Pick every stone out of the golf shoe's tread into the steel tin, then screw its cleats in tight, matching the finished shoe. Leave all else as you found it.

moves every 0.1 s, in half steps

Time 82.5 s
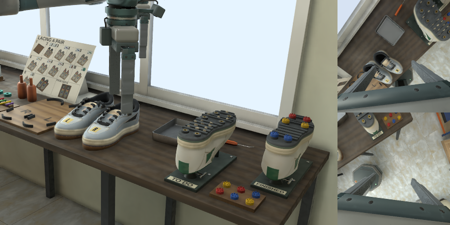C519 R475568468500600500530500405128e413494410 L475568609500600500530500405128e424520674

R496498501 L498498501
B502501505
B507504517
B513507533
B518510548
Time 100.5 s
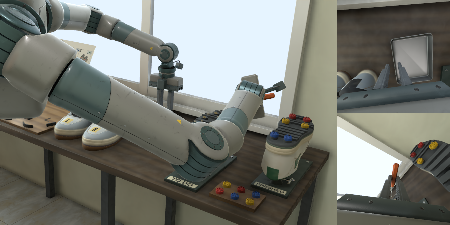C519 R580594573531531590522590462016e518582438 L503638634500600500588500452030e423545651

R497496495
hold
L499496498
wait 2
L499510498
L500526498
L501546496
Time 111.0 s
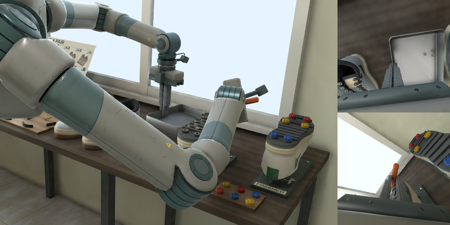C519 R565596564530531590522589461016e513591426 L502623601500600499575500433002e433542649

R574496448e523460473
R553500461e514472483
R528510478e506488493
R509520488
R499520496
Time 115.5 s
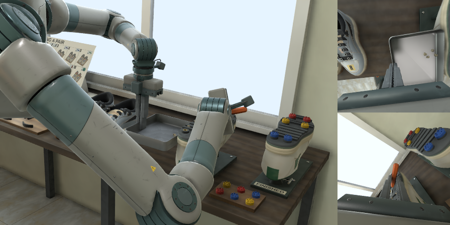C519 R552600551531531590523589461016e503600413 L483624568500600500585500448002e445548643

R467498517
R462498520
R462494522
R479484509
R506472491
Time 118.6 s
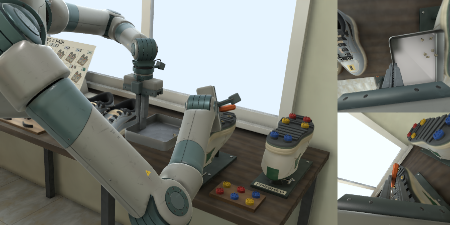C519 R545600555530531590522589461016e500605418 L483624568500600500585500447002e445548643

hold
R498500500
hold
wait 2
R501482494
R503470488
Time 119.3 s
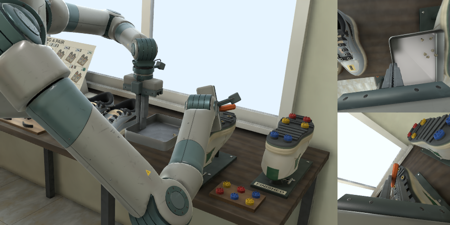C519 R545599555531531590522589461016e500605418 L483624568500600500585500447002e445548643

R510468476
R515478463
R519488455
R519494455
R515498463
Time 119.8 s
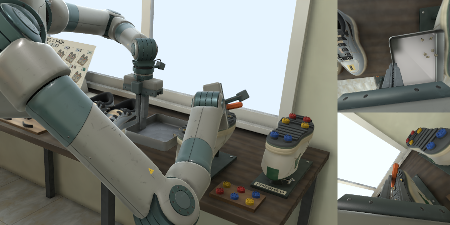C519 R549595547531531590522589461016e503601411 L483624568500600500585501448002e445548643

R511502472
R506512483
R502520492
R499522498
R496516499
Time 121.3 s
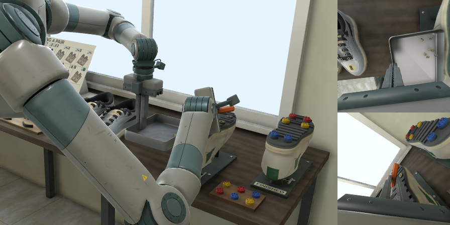C519 R544598549531531590522589461016e498605412 L483624569500600500585500447002e445548643

R545470468
R560480457 L501496496500502498500
R560490457
R548498464
R526510479
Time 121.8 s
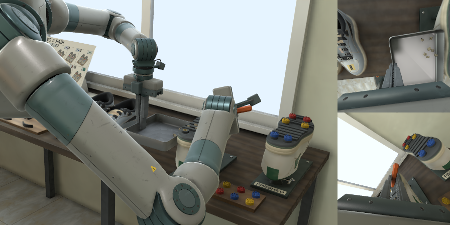C519 R556596541530531590522589461016e504597405 L483624568500600501585501448002e445548643

R509518490
R501520496
R499516498
R493508502
R486502507
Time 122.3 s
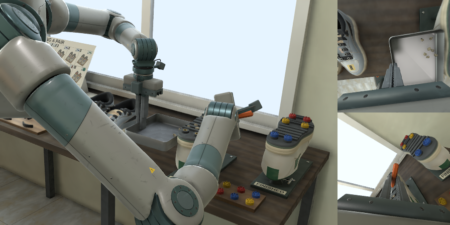C519 R556600541530531590523589461016e503597404 L483624568500600501585501448002e445548643

R479498509
R477498509
R474498512
R464500520
R464498522
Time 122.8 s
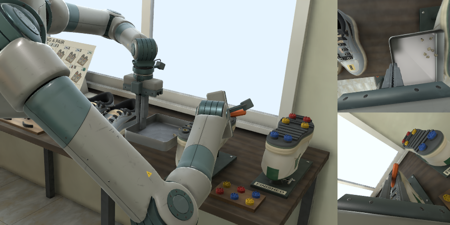C519 R551600545531531590522589461016e502601407 L483624568500600501585501448002e445548643

R459498523
R455498524
R458498523
R469496517
hold
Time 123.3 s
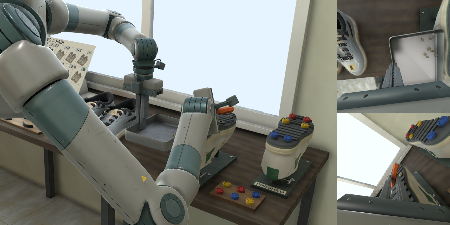C519 R542600550531531590522589461016e498606412 L483624568500600501585501448002e445548643

hold
hold
R509484488
R524472479
R545470466
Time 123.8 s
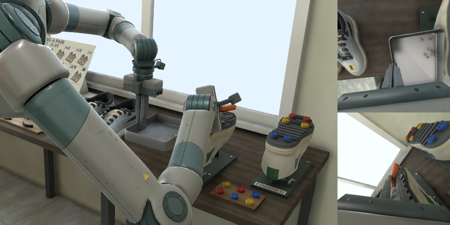C519 R545597548531531590522589461016e499604412 L483624568500600501585501448002e445548643

R562480457
R571488451
R572494449
R560498457
R542502469e511480480
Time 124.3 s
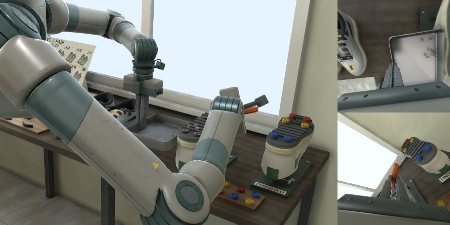C519 R560596539530531590522589461016e506594403 L483624568500600501585501448002e445548643

R523512481
R506518491
R499520496
R496516499
R491508502
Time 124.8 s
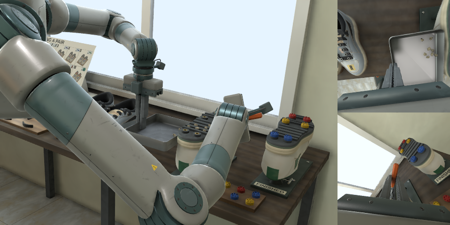C519 R562599537531531590522589461016e505594401 L483624568500600501585501448002e445548643

R486502507
R481498510
R479496511
R474498512
R467500517
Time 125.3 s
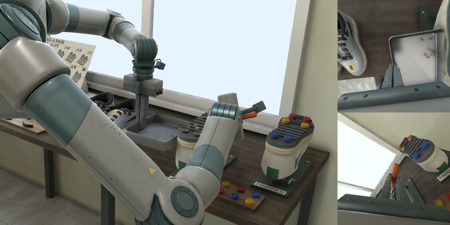C519 R558600540531531590523589461016e504597403 L483624568500600501585501448002e445548643

R458500523
R453500526
R450496529
R450496529
R450498529
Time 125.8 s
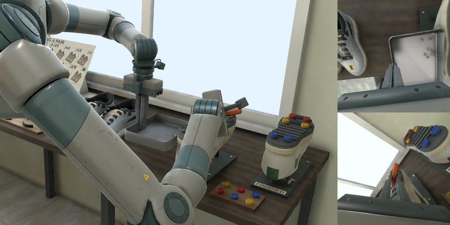C519 R547600547530531590522589461016e500603409 L483624568500600501585501448002e445548643

R455498526
R467498519
hold
hold
hold
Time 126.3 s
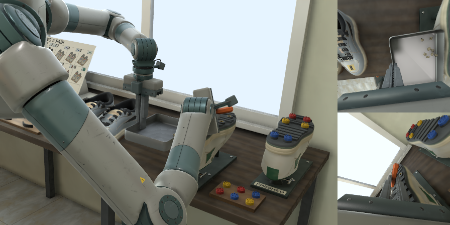C519 R542600550531531590522589461016e497607413 L483624568500600501585501448002e445548643

R502484492
R505470487
R515468473
R524478459
R531490448
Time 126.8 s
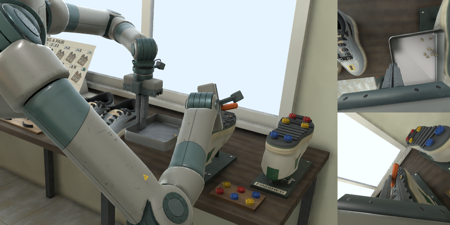C519 R545595545531531590522589461016e500604410 L483624568500600500585500448002e445548643

R531496448
R525498457
R518502467
R509512481
R502520490
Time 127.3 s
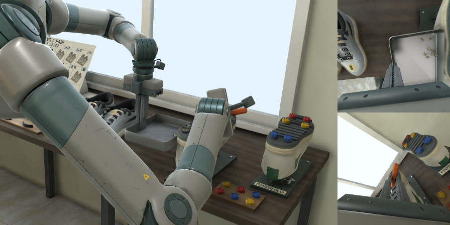C519 R550597538530531590522589461016e501599401 L483624568500600501585501448002e445548643

R497522497
R496516499
R491508502
R486502505
R481498510
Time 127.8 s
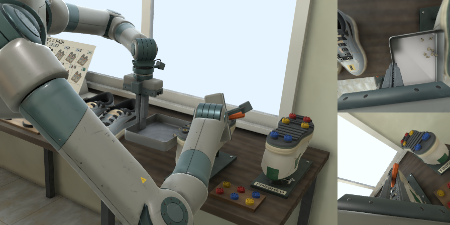C519 R549600538531531590523589461016e499601401 L483624568500600501585501448002e445548643

R479498511
R472498516
R467498519
R458498523
R457496525
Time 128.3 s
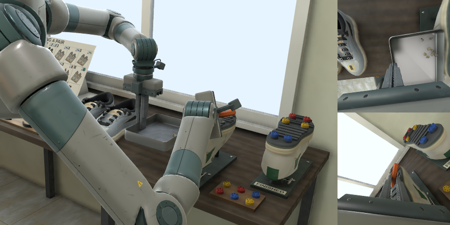C519 R542600543530531590522589461016e497605405 L483624568500600501585501448002e445548643

R477484511
R508472494
R538470472
R559478459
R569488451
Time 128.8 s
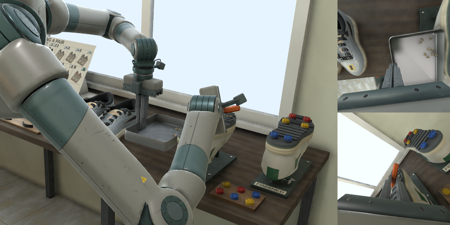C519 R547595540530531590522589461016e499602404 L483624568500600501585501448002e445548643

R569494451
R557498458
R540502469
R521512482
R508520492
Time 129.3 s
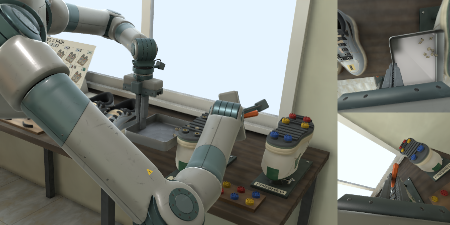C519 R558597533530531590522589461016e503595397 L483624568500600501585501448002e445548643

R501520496
R497516497
R491510502
R484504506
R481498510
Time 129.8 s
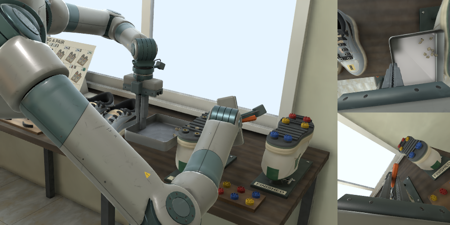C519 R556600534530531590522589461016e502597397 L483624568500600501585501448002e445548643

R479496511
R472496516
R458498523
R450498529
R440498535
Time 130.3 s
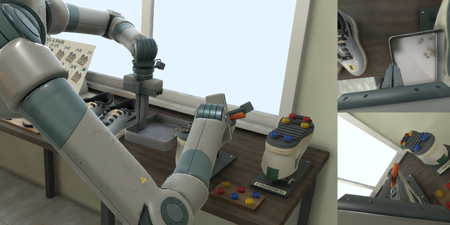C519 R549600539530531590523589461016e499601401 L483624568500600501585501448002e445548643

R435498540
R437498538
R457498527
hold
hold
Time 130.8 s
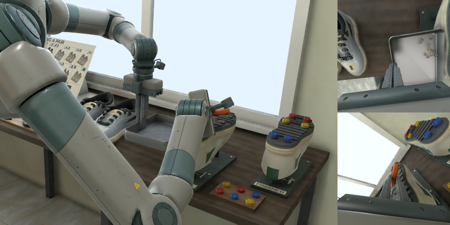C519 R539600545531531590522589461016e495608408 L483624568500600500585500447002e445548643

hold
hold
R503484497
R510472492
R530468487
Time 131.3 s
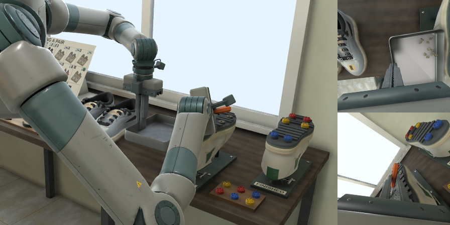C519 R540597545531531590522589461016e496607408 L483624568500600501585500447002e445548643

R548476481
R563488476
R570494474
R570496476
R563498476
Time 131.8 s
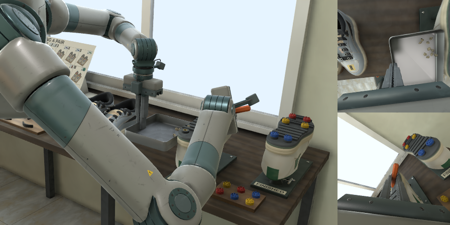C519 R555595540530531590522589461016e503598404 L483624568500600501585501448002e445548643

R548500481
R534504486
R517510490
R505520495
R499520498
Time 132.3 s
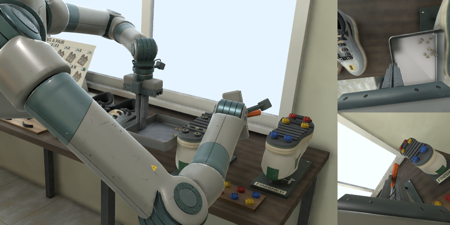C519 R561598538530531590522589461016e505595402 L483624568500600501585501448002e445548643

R496516499
R491508502
R484502506
R481498510
R479498511
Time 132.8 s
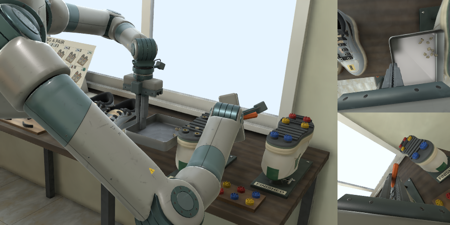C519 R559600539531531590522589461016e504597403 L483624568500600501585501448002e445548643

R472498514
R462498520
R450498529
R442498535
R437498538
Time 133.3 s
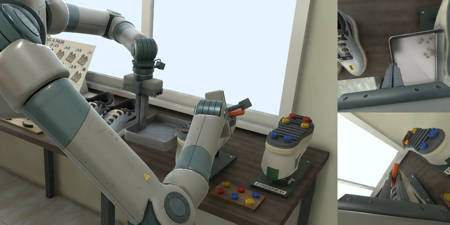C519 R549600546530531590522589461016e500603408 L483624568500600501585501448002e445548643

R440498537
R458498523
R479498509
hold
hold
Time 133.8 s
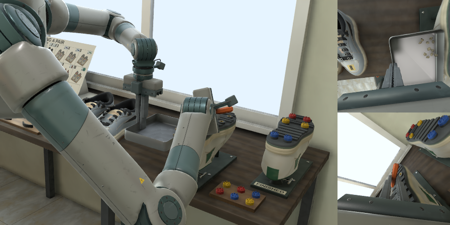C519 R542600550531531590522589461016e497607413 L483624568500600501585501448002e445548643

hold
R500484492
R502472484
R505470464
R506478448
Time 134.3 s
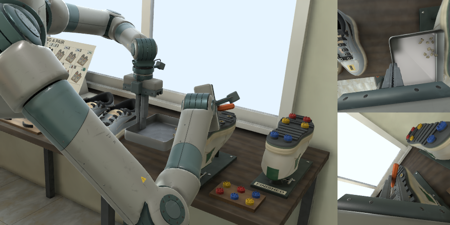C519 R543596547531532590522589461016e498606411 L483624568500600500585500447002e445548643

R507488436
R508492434
R507498446
R505502460
R501512478
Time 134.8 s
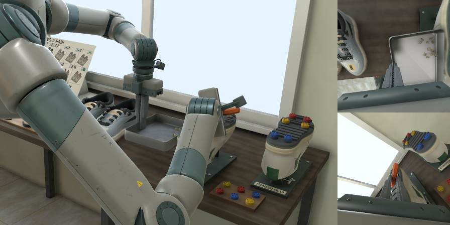C519 R545595535531531590523589461016e498602399 L483624568500600501585501448002e445548643

R498522489
R497522495
R498516500
R493508502
R486502507
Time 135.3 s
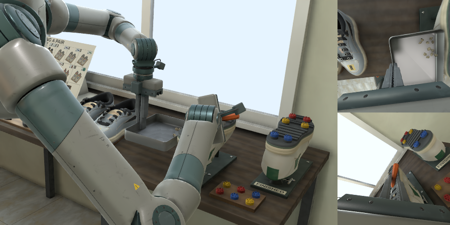C519 R544600534530531590523589461016e496603398 L483624568500600501585501448002e445548643

R482498508
R479496509
R477498511
R470498515
R467500517
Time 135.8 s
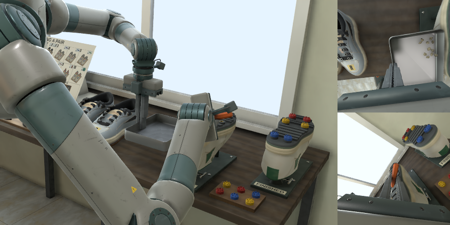C519 R540600537531531590522589461016e494606400 L483624568500600501585501448002e445548643

R469496517
R491484504
R520472484
R550472463
R567478452
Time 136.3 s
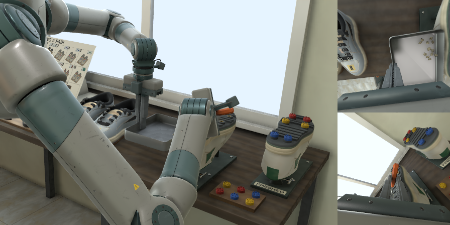C519 R542596536531532590522589461016e495605400 L483624568500600500585500447002e445548643

R565490454
R552498463
R530510478
R513520489
R501520496
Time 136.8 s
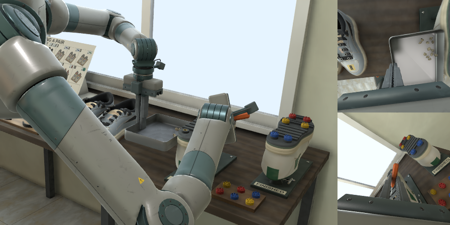C519 R551598530530531590523589461016e499598394 L483624568500600501585501448002e445548643

R497516497
R491508502
R486504505
R482500508
R479498509
